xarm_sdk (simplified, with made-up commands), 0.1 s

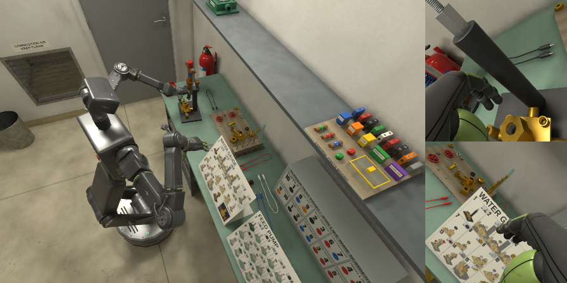R 305 -315 1205, -1 0 -100, 100 1 -1, 96, tips 15 -12 123, 21 106 124, 4 106 125, -13 107 122, -28 104 102. L 621 253 953, 14 3 -99, -98 -14 -14, 52, tips 15 -13 124, 24 -81 125, 6 -80 125, -10 -40 66, -21 -39 60. Base. Camera -31 -834 2114, 40 45 -80, 79 -62 4
right.set_servo_cartesian([304.8, -315.2, 1204.8, -179.6, 0.2, 90.3])
right.set_gripper_position(850)
right.move_thumb(14.9, -12.1, 123.0)
right.move_index(21.1, 105.7, 124.2)
right.move_middle(3.9, 106.3, 125.3)
right.move_ring(-12.5, 106.7, 121.6)
right.move_little(-28.2, 104.4, 102.2)
left.set_servo_cartesian([620.8, 252.7, 952.6, -171.8, 0.5, -81.9])
left.set_gripper_position(463)
left.move_thumb(15.1, -13.2, 124.2)
left.move_index(23.7, -80.5, 125.4)
left.move_middle(5.9, -80.3, 125.2)
left.move_ring(-9.7, -40.0, 65.8)
left.move_little(-21.5, -38.9, 59.6)
base.move(0.0, 0.0, 0.0)

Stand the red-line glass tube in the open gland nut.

right.set_servo_cartesian([305.0, -315.2, 1204.7, -179.7, 0.1, 90.3])
right.move_thumb(14.9, -12.0, 123.1)
left.set_servo_cartesian([614.3, 255.0, 959.4, -171.8, 0.5, -81.9])
left.set_gripper_position(346)
left.move_thumb(15.1, -25.1, 124.2)
left.move_index(23.7, -68.5, 125.4)
left.move_middle(5.9, -68.3, 125.2)
left.move_ring(-9.7, -40.0, 65.7)
left.move_little(-21.1, -39.4, 59.1)
base.move(-0.1, -0.1, 0.0)
